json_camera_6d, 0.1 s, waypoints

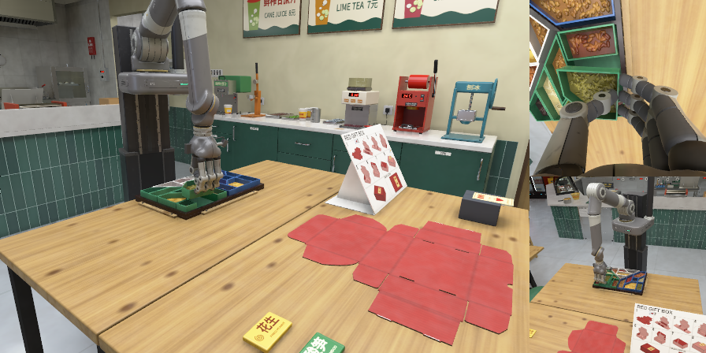R -211 31 1150, -5 95 31, 69 26 -68, 0, tips 0 -11 175, 30 9 178, 0 10 178, -30 10 178. Base. Camera 448, 2 -96 -28
{"arm": {"position": [-0.211, 0.031, 1.150], "rotation": [0.721, -0.177, 0.670, 0.691, 0.256, -0.676], "gripper": 0.000, "thumb": [0.000, -0.011, 0.175], "index": [0.030, 0.009, 0.178], "middle": [0.000, 0.010, 0.178], "ring": [-0.030, 0.010, 0.178]}, "base": [0.000, 0.000, 0.000]}

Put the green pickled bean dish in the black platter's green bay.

{"arm": {"position": [-0.195, 0.033, 1.163], "rotation": [0.611, -0.206, 0.764, 0.789, 0.227, -0.570], "gripper": 0.000, "thumb": [0.000, 0.005, 0.168], "index": [0.030, 0.000, 0.174], "middle": [0.000, 0.002, 0.174], "ring": [-0.030, 0.001, 0.174]}, "base": [0.001, 0.000, 0.000]}
